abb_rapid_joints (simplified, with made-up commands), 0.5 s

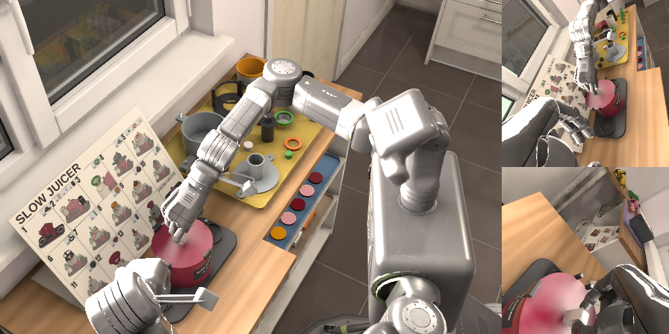R joints 98 36 -85 108 75 -57 5, 506 -26 948, 25 -6 -97, 38 92 5, 6, tips 15 33 124, 15 64 125, 7 45 63, -10 42 56, -22 41 51. L joints 102 49 -48 81 114 -107 -32, 462 261 1152, 0 -1 -100, -20 98 0, 30, tips 15 -25 124, 24 -69 125, 6 -69 125, -10 -40 66, -21 -39 60. Torso joints 221. Base. Camera 261 667 1957, 8 -67 -74, -99 -13 0
T_ROB_R: MoveAbsJ [98.5,35.9,-85.0,108.4,75.3,-57.1,5.2], v10, fine, tool0;
T_ROB_R: g_MoveTo 6.2;
T_ROB_R: Set_thumb [15.1,33.3,124.3];
T_ROB_R: Set_index [15.3,63.7,125.4];
T_ROB_R: Set_middle [6.8,45.3,63.2];
T_ROB_R: Set_ring [-9.9,41.8,56.1];
T_ROB_R: Set_little [-21.9,41.3,50.7];
T_ROB_L: MoveAbsJ [102.0,49.2,-48.1,81.5,113.7,-106.6,-31.5], v10, fine, tool0;
T_ROB_L: g_MoveTo 29.6;
T_ROB_L: Set_thumb [15.0,-24.7,124.1];
T_ROB_L: Set_index [23.8,-69.3,125.4];
T_ROB_L: Set_middle [6.1,-69.3,125.0];
T_ROB_L: Set_ring [-10.0,-40.1,66.3];
T_ROB_L: Set_little [-21.5,-39.5,59.6];
Set_torso [220.5];
Set_base [0.0,0.0,0.0];

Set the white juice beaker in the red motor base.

T_ROB_R: MoveAbsJ [100.7,35.8,-84.8,108.0,77.6,-57.9,4.8], v30, fine, tool0;
T_ROB_R: g_MoveTo 16.2;
T_ROB_R: Set_thumb [15.0,25.0,124.3];
T_ROB_R: Set_index [15.4,68.7,125.3];
T_ROB_R: Set_middle [5.8,45.5,71.1];
T_ROB_R: Set_ring [-9.8,40.1,61.4];
T_ROB_R: Set_little [-21.2,39.4,57.9];
T_ROB_L: MoveAbsJ [102.3,49.1,-48.1,81.4,113.7,-106.8,-31.4], v10, fine, tool0;
T_ROB_L: g_MoveTo 29.8;
T_ROB_L: Set_thumb [15.1,-24.8,124.3];
T_ROB_L: Set_index [23.8,-69.4,125.4];
T_ROB_L: Set_middle [6.8,-69.8,125.1];
T_ROB_L: Set_ring [-10.0,-40.1,66.8];
T_ROB_L: Set_little [-21.0,-39.7,59.8];
Set_torso [219.3];
Set_base [0.1,0.0,0.0];
